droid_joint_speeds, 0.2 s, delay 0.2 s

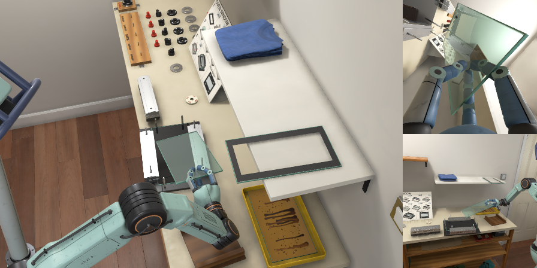R joints -9 48 91 93 89 -147, 497 336 228, -10 99 3, 0 -3 100, 8, tips 0 -14 149, 10 2 147, -11 2 147. Torso joints 284. Base. Camera 320 -660 1491, 13 67 -73, 97 -23 -3

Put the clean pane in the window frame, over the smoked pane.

[-0.46, -0.02, 0.17, 0.66, -0.39, -0.25, 1.00, 0.000, 0.000, 0.000, 0.000, 0.000, 0.000, 0.000, 0.000, 0.000, 0.000, 0.000, 0.000, 0.00]
